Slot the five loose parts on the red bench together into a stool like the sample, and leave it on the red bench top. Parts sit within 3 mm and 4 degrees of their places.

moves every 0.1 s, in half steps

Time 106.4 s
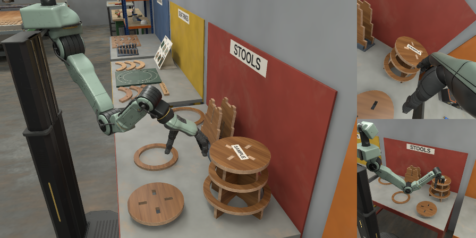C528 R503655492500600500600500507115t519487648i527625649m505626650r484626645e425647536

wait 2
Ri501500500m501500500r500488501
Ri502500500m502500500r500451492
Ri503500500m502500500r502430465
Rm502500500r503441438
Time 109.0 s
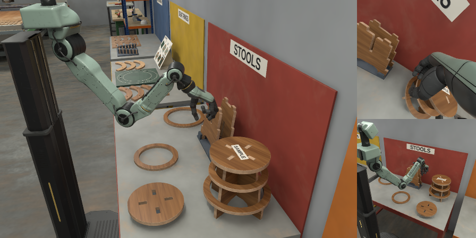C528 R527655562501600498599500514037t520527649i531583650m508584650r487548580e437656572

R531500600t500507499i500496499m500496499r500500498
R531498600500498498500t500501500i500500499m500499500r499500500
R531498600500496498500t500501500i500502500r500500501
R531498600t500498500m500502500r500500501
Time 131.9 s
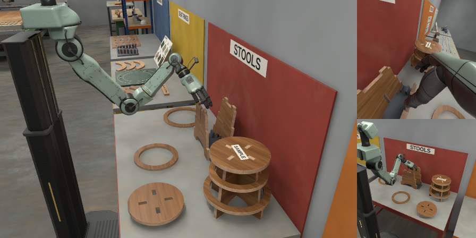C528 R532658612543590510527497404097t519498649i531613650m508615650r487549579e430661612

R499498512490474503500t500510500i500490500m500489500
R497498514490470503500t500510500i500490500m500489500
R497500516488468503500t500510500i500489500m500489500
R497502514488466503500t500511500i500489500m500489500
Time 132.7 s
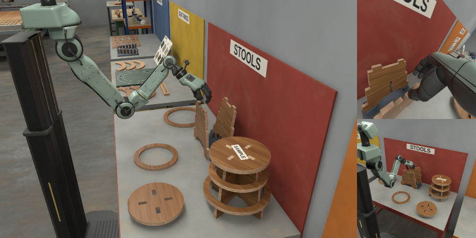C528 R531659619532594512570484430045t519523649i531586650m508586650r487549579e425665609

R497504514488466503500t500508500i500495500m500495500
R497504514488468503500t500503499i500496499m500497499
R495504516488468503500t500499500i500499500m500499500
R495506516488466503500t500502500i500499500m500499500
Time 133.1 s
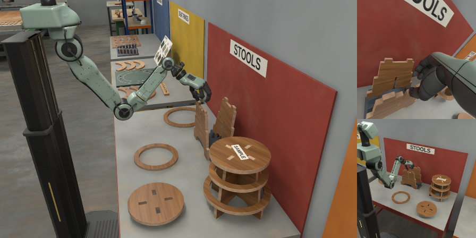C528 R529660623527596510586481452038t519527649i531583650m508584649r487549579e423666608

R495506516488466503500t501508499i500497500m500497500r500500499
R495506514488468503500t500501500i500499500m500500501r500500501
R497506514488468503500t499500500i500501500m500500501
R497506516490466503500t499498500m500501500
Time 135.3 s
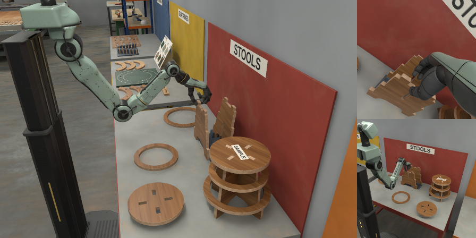C528 R528669633516599500596485522034t519530648i531583650m508583650r487549580e422667604

R500530500
R500530498
R500528498i500499500m500499500
R500522500t500504500i500495500m500495500
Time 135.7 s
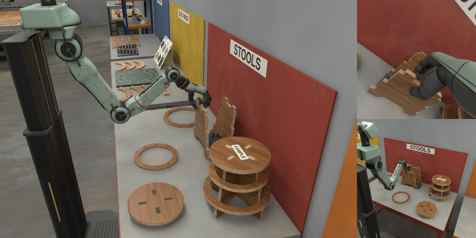C528 R528676633516599500596484522034t519530648i531583650m508583650r487549580e419669603

R500518500
R500510500i500495500m500495500
Rt500503500i500495500m500495500
Ri500495500m500495500
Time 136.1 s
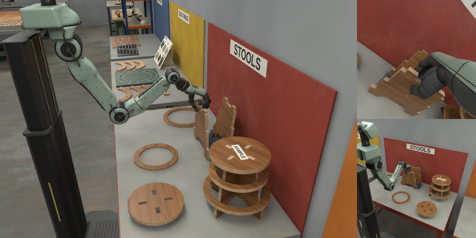C528 R528679633516599500596484522023t519534648i531576650m508576650r487549580e418669603

R500500500t500503500i500495500m500495500
Rt500503500i500495500m500495500
Rt500503500i500495500m500495500
Rt500503500i500495500m500495500
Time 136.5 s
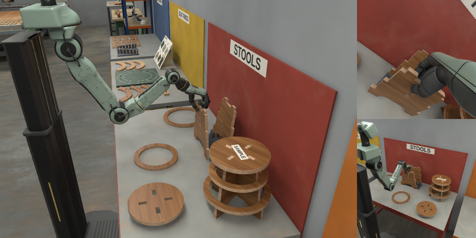C528 R528679633516599500596484522015t519537648i531571650m508571650r487549580e418669603

Rt500499500i500494500m500498500
Rt500505499i499498499m500498499r500500499
Rt502516495i498494497m500494496r500500497
Rt503526491i498490495m499490494r500500496
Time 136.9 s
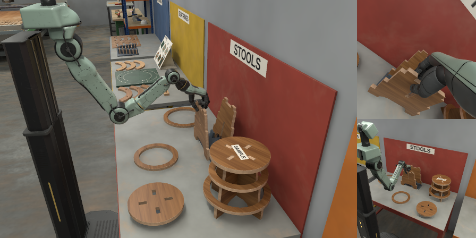C528 R528679633516599500596484522012t519537648i531568650m508568650r487549580e418669603

Rt503527490i498488495m499488494
Ri498487495r500500497
Rt503525491r500500497
Rr500500497
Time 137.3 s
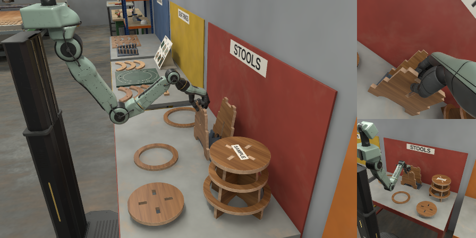C528 R528679633516599500596484522009t520540648i531568650m508568649r487549574e418669603

Rr500501497
Rr500501497
hold
Rr500501497
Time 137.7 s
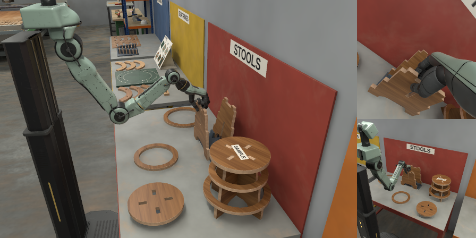C528 R528679633516599500596484521009t520540648i531568650m508568649r487550571e418669603

hold
hold
R498492500498500500500r500501498
R496486502494502500500
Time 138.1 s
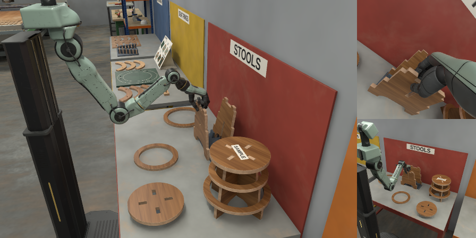C528 R528678633516599498597485521009t520539648i531568650m508568649r486551568e418669603

R492480503492502499500
R488478501492500499500
R482476497494500500500
R480476495494502500500
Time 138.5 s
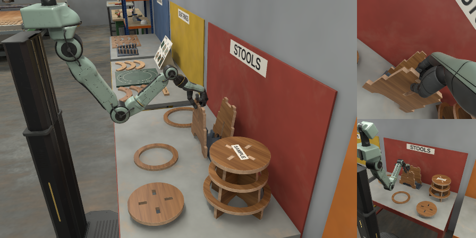C528 R525674632516599493597486521009t520539648i531567650m508568650r486552567e419669605

R482480495
R486484497496500502500
R492490499
hold
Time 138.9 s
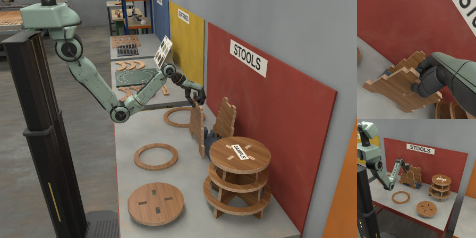C528 R522672632515599491597487521009t520539648i531567650m508568650r486552567e418669605

hold
R497494490
R494490476498500498500
R489486463
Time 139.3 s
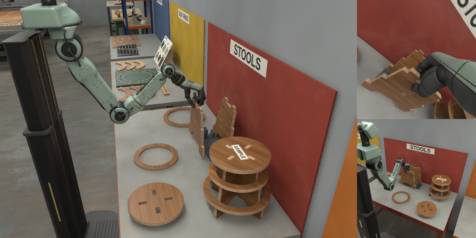C528 R522672629515598491597487521009t520539648i531567650m508568650r486552567e418669604

R486484449
R485480431
R482482417498502500500
R479488409
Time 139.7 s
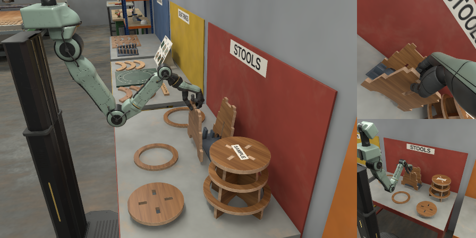C528 R518669612516598491597486521009t520539648i531567650m508568650r486552567e416671598

R477494405496502500500
R479498407
R479506409
R482510419
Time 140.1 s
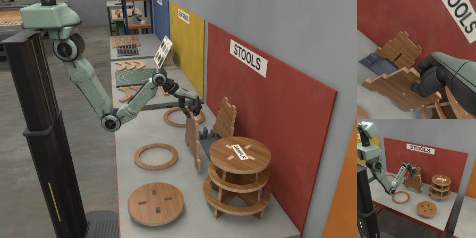C528 R513670592516598489597486520009t520539648i531567650m508568650r486552567e412673591

R483512429498500498500
R486510443
R489508455496502500500
R492506469
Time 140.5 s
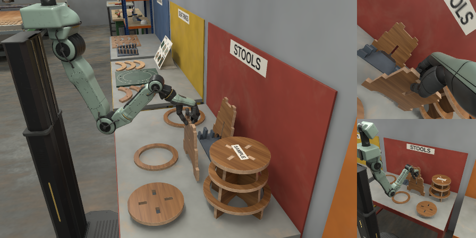C528 R510673580516598488597486520009t520539648i531567650m508568650r486552567e407674586

R495504480
R497500490
R498496496
hold
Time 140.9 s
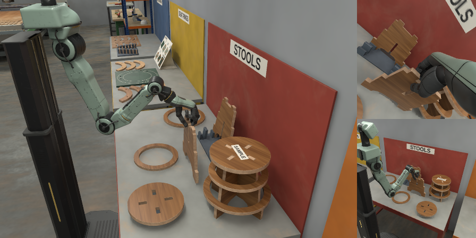C528 R510673578516598488597486520009t520539648i531567650m508568650r486552567e406675586

hold
R500502502496500498500
R500508504494500498500
R500512504492500501500
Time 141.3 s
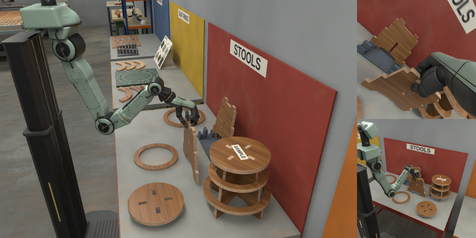C528 R510675578517597485597487520009t520539648i531567650m508568650r486552567e405675586

R500514502492500501500
R498512502
R498508502
R500504500498500498500
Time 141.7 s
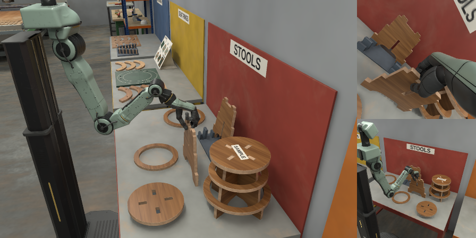C528 R510678578516597483597487521009t520539648i531567650m508568650r486552567e404676587

R500504500
R498502500
R498500500
hold
hold
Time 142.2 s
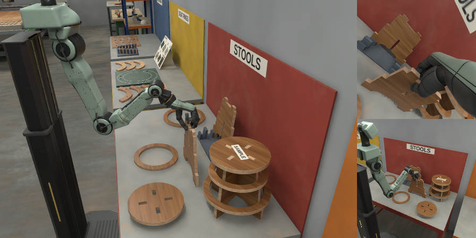C528 R510679578517597482597487521009t520539648i531567650m508568650r486552567e403676587

R500500500t501513496i499494498m499494497
Rt500499500i500499500m500499500
Ri500501500m500501500
hold
Rt500500499i500501500m500501500
Ri500501500m500501500
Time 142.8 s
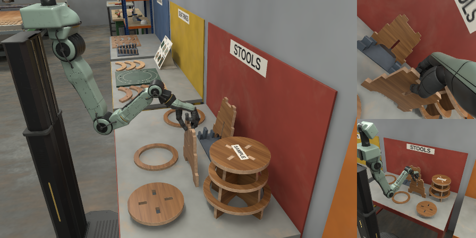C528 R510679578517597482597487521013t520537648i531569650m508570650r486552567e403676587

Rt500496500i500505500m500505500r500500501
Rt500491501i500512500m500511500r500498506
Ri500512500m500511500r500497508
Rt500495501r500497508
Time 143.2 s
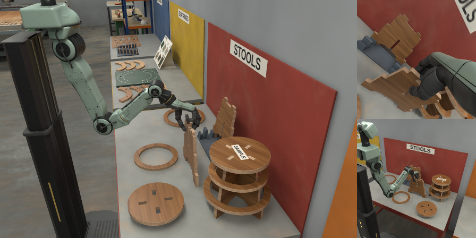C528 R510679578517597482597487521033t520529648i531581650m508581650r487549574e403676587

R500498500t500500501r500499506
Rt500502500r500500504
hold
hold
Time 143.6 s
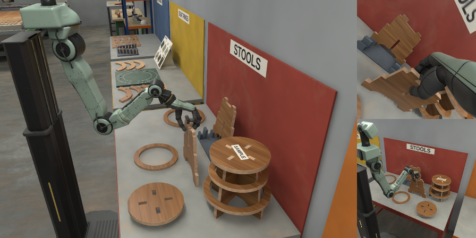C528 R510679578517597482597487521033t520530649i531582650m508582650r487548579e403676587

Rr500500501
hold
hold
hold
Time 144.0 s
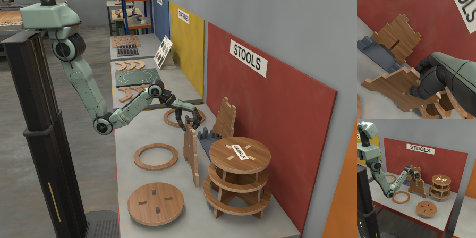C528 R510679578517597482597487521033t520530649i531582650m508582650r487548580e403676587

hold
R500488500
R500472500
R500454500
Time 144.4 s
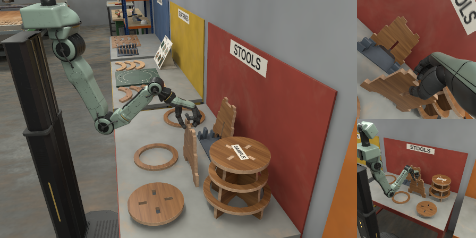C528 R510676578517597482597487521033t520530649i531582650m508582650r487548580e405675587

R502442500502500502500t500498500i500501500m500502500
R510438503504500502500t500497500i500502500m500503500
R523440510508498499500
R546450527518494499500m500501500
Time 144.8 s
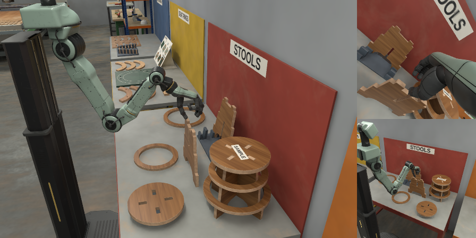C528 R514661580518598487597485521038t520528649i531584650m508585650r487548580e415671585

R567464539526494496500
R578482547530494496500
R580496554530492494500
R578502557529492492500
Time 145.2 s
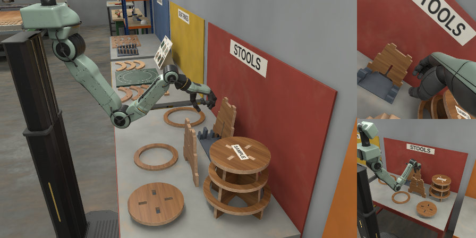C528 R529658590520598506595479523038t520528649i531584650m508585650r487548580e427665584

R578506557527494492500
R578506557528494494500
R578506557529492492500
R578508557529494492500
